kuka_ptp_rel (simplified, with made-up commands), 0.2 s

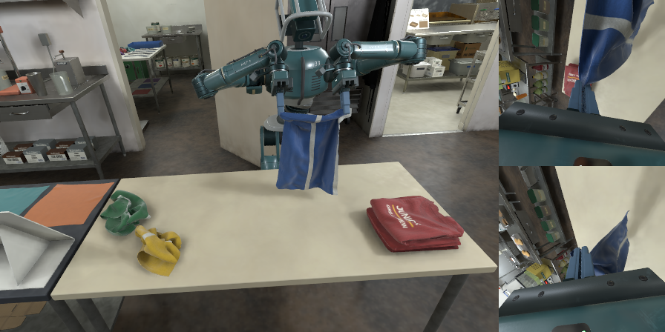R joints 95 38 -66 114 69 -103 -22, 493 -141 1172, 58 0 -81, -81 0 -58, 2. L joints 114 30 -90 109 80 -88 -11, 493 79 1163, 56 0 -83, -83 0 -56, 4. Torso joints 416. Base. Camera 1378 -263 1524, -85 1 -53, 4 100 -5

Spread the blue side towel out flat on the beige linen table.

R: GRIP(0.2)
L: GRIP(5.9)
